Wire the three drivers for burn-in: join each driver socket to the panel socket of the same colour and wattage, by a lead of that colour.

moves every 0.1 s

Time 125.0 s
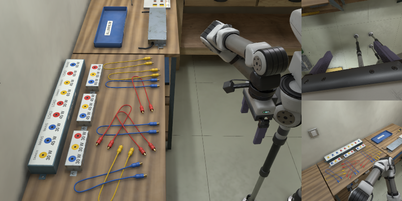C543 R569675408499600500493500600110e555651490

hold
B503498499
B510492496
B521483492
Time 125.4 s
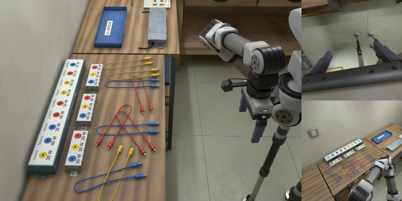C543 R568675409499600500494500600110e554651491

B531474487
B539466484
B545462482
B548459481
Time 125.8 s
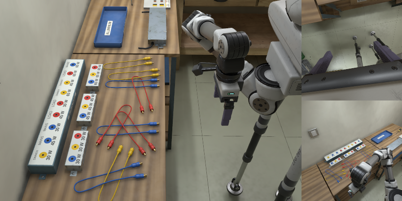C543 R548675428499600500498500600110e541651508

B548459480
B546461481
B541465483
B534471486
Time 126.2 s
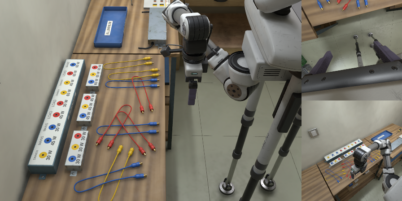C543 R528675449499600500504500600110e524651530

B525478490
B515487494
hold
hold
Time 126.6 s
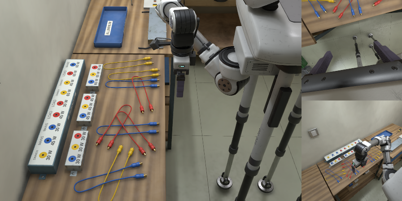C543 R522675456499600500505500600110e518651539

hold
hold
hold
hold
hold
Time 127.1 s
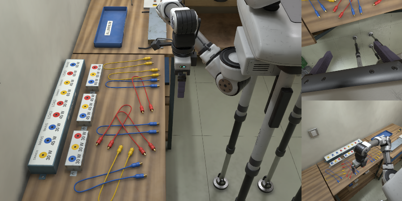C543 R523675456499600500505500600110e518651539

R500499500
R500495500e500495500
R500488500e500488500
R500481500e500481500
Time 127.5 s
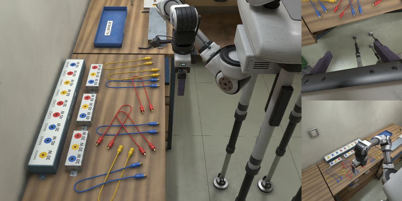C543 R522671456499600500505500600110e518649539

R500475500e500477499
R500471500e501475498
R500475500e500477499
R500478500e500478500
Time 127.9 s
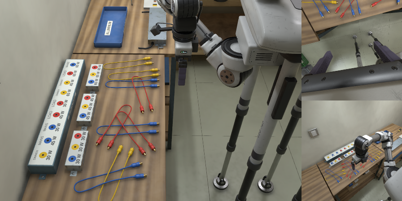C543 R522661456499600500505500600110e518639538

R500479500e500478500
R500479500e500478500
R500479500e500478500
R500479500e500478500
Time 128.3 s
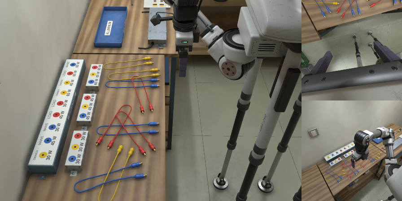C543 R522652456499600500505500600110e518631538

R500478500e500478500
R500478500e500478500
R500479500e500478500
R500481500e500479501
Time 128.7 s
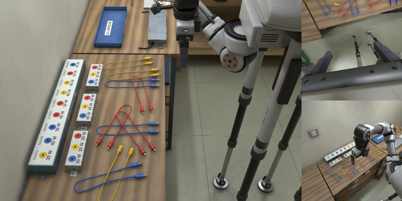C543 R522643456499600500505500600110e518622538

R500486500e499482502
R500492500
hold
hold
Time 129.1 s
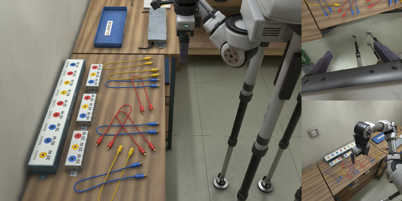C543 R522641456499600500505500600110e518617539

hold
hold
R498509509500500496460
R495520519500500490460
R493530529499500484460
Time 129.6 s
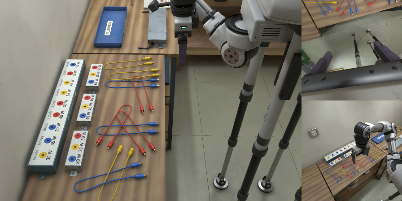C543 R522644459505600500505500600110e517622542

R492534534499500480500e499543530
R491539539500500476460e512537536
R491541542500499473460e525523537
R490542543499499472460e529515533
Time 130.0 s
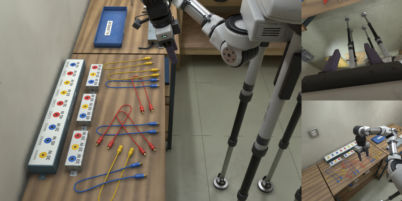C543 R518659474537593499505499600057e521636556

R490541544499500472471e526509525
R489542544500500474500e520505517
R488542544500500476500e515500511
R487542544500499480500e509500506
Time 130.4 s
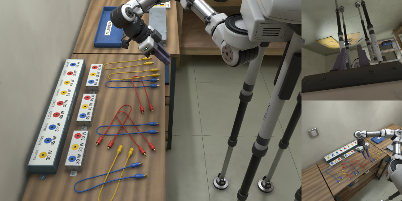C543 R514676492569573497504500600028e530639564

R486543544500499485500e505504505
R485544544500499490500e503508505
R484545544500500494500e501506503
R483546544e500500500
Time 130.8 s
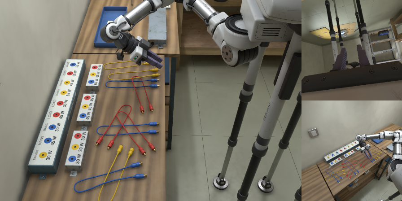C543 R509692508580560497504500600028e531642566

R482546544500499502500e499497498
R481546544501499505500e499502500
R481546544501499507500e500512504
R481546543501499508500e500520506
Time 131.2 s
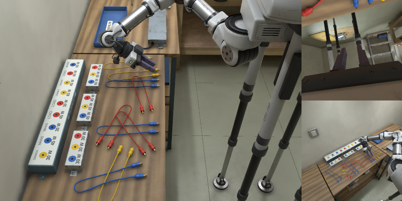C543 R502713528578562496504500600028e531644566

R482545541501499507500e501522506
R483539537501499506500
R485531531
R490518518500499503500
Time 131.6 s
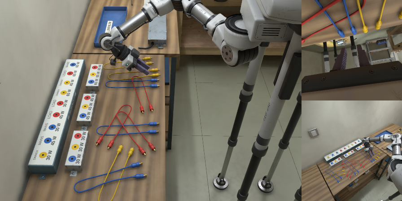C543 R496728544574567497504500600028e531653568

R495507507
hold
R499499499501500501500
hold
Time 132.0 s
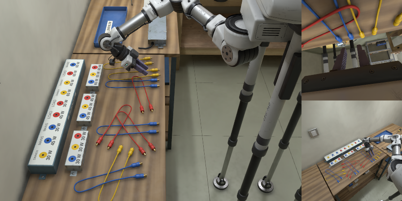C543 R494730545573568498503500600028e531654568

hold
R510508500500497500500
R519515500500493500500
R520520500500493500500
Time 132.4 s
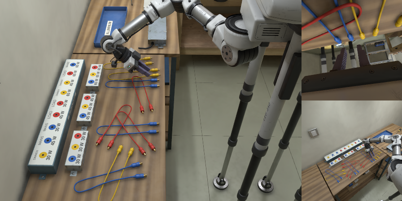C543 R498733545573568501499500600028e532654569

R514519500
R508518500500499500500
R505514500
R502508500
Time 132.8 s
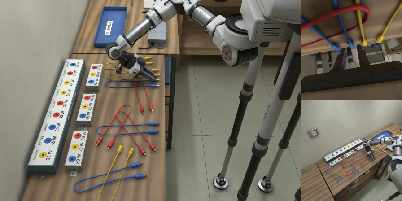C543 R502740545573568503496500600028e534658570

R500503500
hold
hold
hold
R501501500
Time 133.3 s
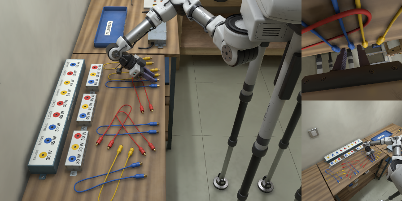C543 R502741545573568503496500600028e534658570

R500504500
R500506500
R500506500
R500506500
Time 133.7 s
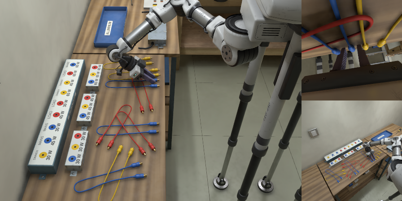C543 R502743545573568503496500600028e533659570

R500506500
R500506500
R500500500
hold
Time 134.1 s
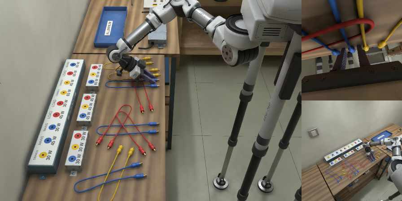C543 R502743545573568503496500600028e533660570

hold
hold
hold
hold
R500500500500500500472
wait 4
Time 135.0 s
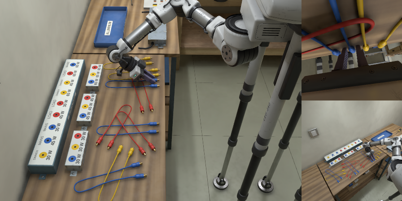C543 R502744545573568503496500600015e533660570

hold
hold
hold
R496488499
R491475498500500501500
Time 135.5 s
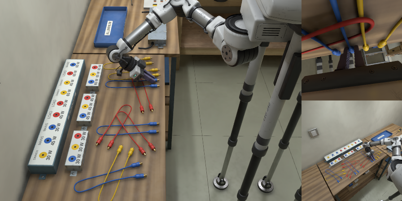C543 R502742545573568503496500600013e533659570

R484463498499500505500
R479459497498500511500
R473455496497499519500
R467453495497499525500
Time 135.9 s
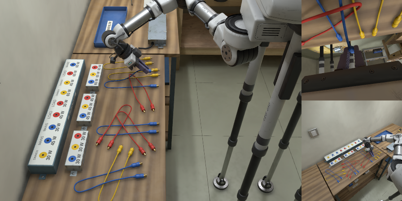C543 R494726544562578502495501600013e537649570

R462455495496499528500
R459459495496499529500
R456467494496499530500e520492506
R452473493497499530500e515506508
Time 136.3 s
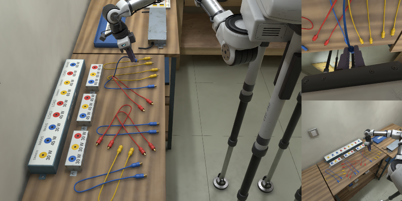C543 R477709542526596499492503600013e546640572

R448481492496499530500
R444487492497499530500
R442494492497499530500
R441499491497499530500
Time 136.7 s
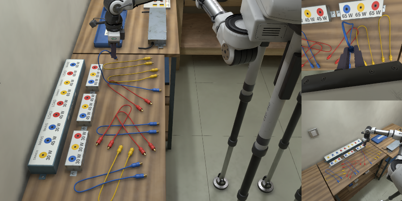C543 R456703539486599496489503599013e548645575

R441510491497499530500
R444522491498499530500e496525503
R456536493498499527500e499531504
R470543495499499522500
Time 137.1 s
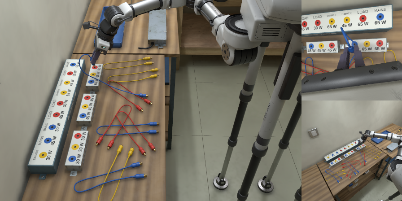C543 R434710536448585493487501599013e547655576

R483544496499499514500
R491538496
R496524498
R499510499500500500500
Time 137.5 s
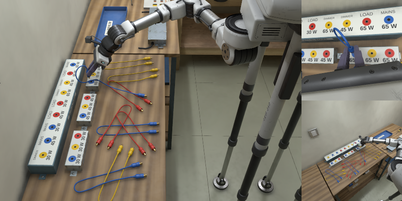C543 R428724535438578491486500599013e546666576

hold
R501501500
hold
hold
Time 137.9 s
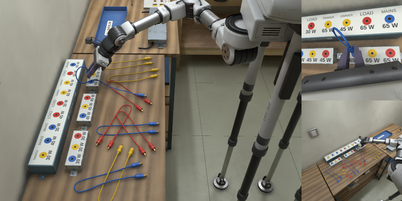C543 R428724535438578491486500599013e546666576

R503506503
R505512505
R505514505
R502511502
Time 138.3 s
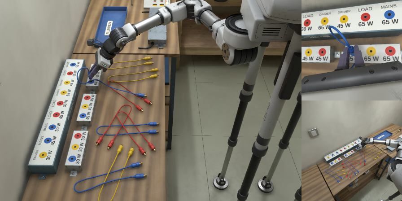C543 R430728537438578491486500599013e548668577

R500508500
R500507500
R500506500
R500506500
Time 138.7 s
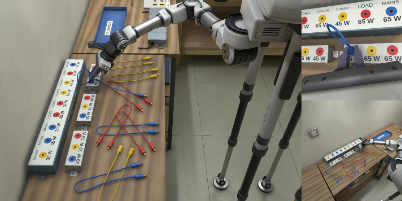C543 R430731537438578491486500599013e548669577

hold
hold
hold
R500506500
R500509500
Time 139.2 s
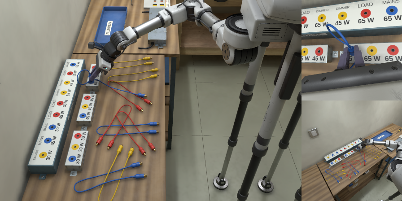C543 R430731537438578491486500599013e548670577

R500512500
R500514500
R500517500
R500519500
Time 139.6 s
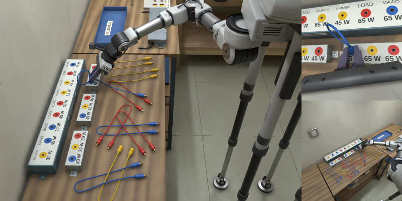C543 R430732537436577491486499599013e548671577

hold
hold
R500513501
R500508501
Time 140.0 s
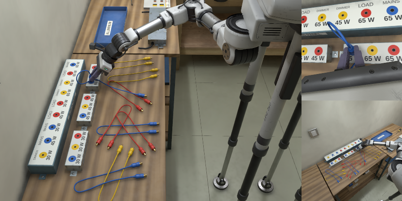C543 R430732537436576491486499599013e548671577

R500504501
R500502501
R500501501
hold
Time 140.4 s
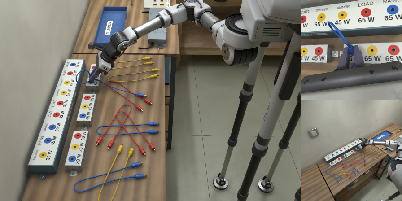C543 R430732537438578491486500599013e548670577

hold
R500504500
R500506500
R500509501
R500512501
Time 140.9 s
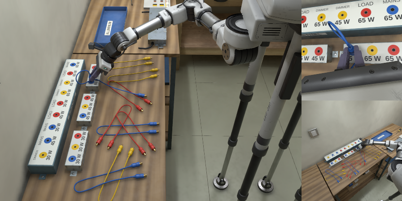C543 R430732537437577491486500599013e548670577

R500515501
R500518500
R500520500
R500520500
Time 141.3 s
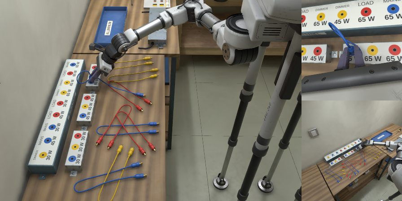C543 R430733537436576491486499599014e548672577

hold
hold
R500513501
R500507501
